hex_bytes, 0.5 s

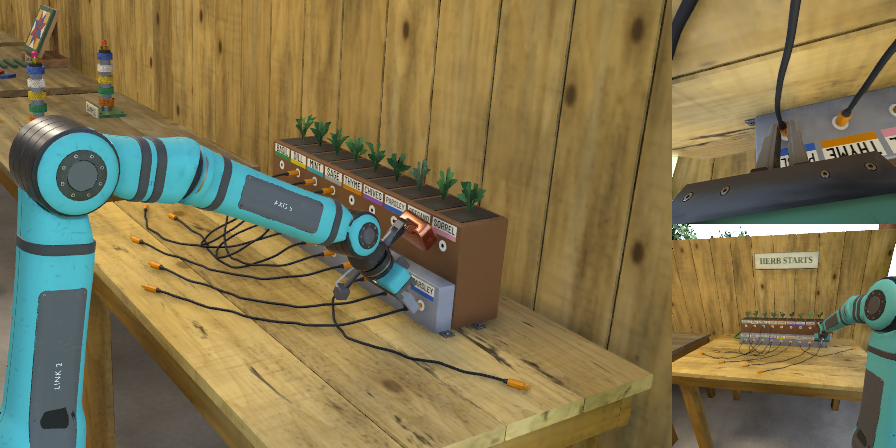R 176 677 1514, 55 76 35, -54 0 84, 11. Base. Camera 1547, 2 32 95, 100 -5 0

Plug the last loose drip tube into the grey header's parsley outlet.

7CB7FD83980A7D77FFFFF800800800
